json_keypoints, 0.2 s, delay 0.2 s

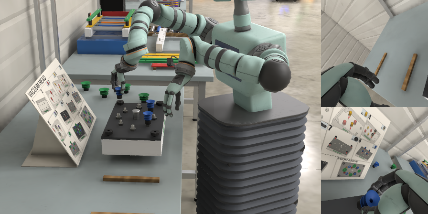R 542 -54 182, 0 0 -100, 27 -96 0, 22, tips 13 21 105, 20 55 105, 5 56 105. L 472 291 218, 0 0 -100, -77 -63 0, 43, tips 13 -11 104, 20 -67 105, 5 -67 105. Base. Camera 1005 1497 750, -35 -86 -37, -93 38 0
{"right": {"points": [542.4, -53.7, 301.6, 536.5, -34.0, 181.5, 547.8, -74.3, 181.7], "thumb": [12.6, 21.0, 104.6], "index": [20.2, 55.4, 105.4], "middle": [5.4, 55.5, 104.9]}, "left": {"points": [471.4, 290.6, 338.3, 447.6, 270.9, 218.1, 496.2, 310.7, 218.4], "thumb": [12.5, -11.5, 104.5], "index": [19.9, -66.7, 105.2], "middle": [5.2, -67.2, 105.2]}, "base": [0.0, 0.0, 0.000]}

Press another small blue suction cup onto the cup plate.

{"right": {"points": [534.5, -11.4, 309.9, 528.1, 7.4, 189.9, 539.6, -30.0, 189.8], "thumb": [12.8, 23.6, 103.8], "index": [19.9, 54.0, 105.0], "middle": [5.4, 54.2, 104.6]}, "left": {"points": [471.5, 290.5, 338.4, 447.6, 270.7, 218.3, 496.4, 310.6, 218.6], "thumb": [12.4, -11.6, 104.5], "index": [19.9, -66.8, 105.2], "middle": [5.2, -67.7, 105.4]}, "base": [0.0, -0.1, 0.000]}
